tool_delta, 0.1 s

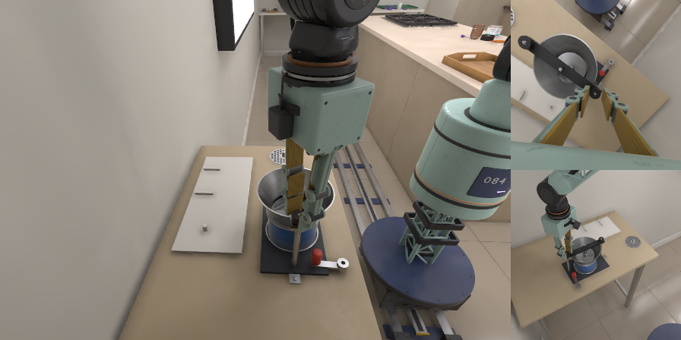R 74 341 328, 0 100 0, 43 0 -90, 34. Camera 527, -1 60 80, 100 2 0

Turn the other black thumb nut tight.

R500500500500500461500
